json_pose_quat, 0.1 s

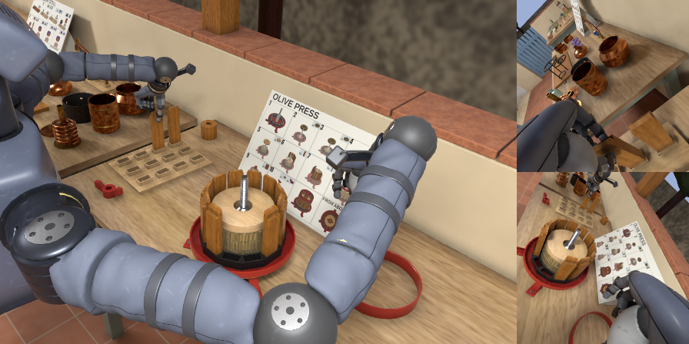R 540 -309 322, 0 0 -100, 34 94 0, 49, tips 15 3 125, 15 90 125, 6 44 75, -10 40 66, -22 39 60. L 536 520 143, 0 1 -100, 10 -99 -1, 6, tips 15 -30 124, 16 -58 125, 7 -44 72, -10 -40 64, -21 -39 57. Base. Camera 4 -737 833, 50 66 -56, 81 -58 4
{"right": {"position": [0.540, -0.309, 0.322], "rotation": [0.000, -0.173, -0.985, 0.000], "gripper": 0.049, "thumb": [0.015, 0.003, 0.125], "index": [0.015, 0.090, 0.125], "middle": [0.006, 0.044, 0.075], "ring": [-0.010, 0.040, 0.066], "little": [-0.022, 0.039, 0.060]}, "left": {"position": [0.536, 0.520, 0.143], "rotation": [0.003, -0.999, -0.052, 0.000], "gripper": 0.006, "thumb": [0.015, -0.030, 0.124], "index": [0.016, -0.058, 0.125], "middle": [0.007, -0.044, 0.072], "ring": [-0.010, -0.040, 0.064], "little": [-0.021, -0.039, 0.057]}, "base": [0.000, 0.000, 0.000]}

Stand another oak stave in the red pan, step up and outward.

{"right": {"thumb": [0.016, 0.003, 0.125], "index": [0.015, 0.090, 0.126], "little": [-0.021, 0.039, 0.059]}, "left": {"position": [0.534, 0.513, 0.170], "rotation": [0.003, -0.999, -0.034, 0.000], "gripper": 0.000, "thumb": [0.016, -0.043, 0.120], "index": [0.018, -0.047, 0.121], "middle": [0.007, -0.044, 0.069], "ring": [-0.010, -0.040, 0.061], "little": [-0.020, -0.040, 0.055]}}
